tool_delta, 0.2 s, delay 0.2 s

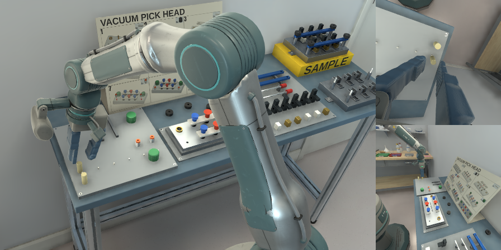R -208 759 677, -17 98 -8, -87 -19 -45, 29. Camera 824, 7 67 74, 99 -11 0

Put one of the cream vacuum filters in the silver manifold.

R502496522500500500491
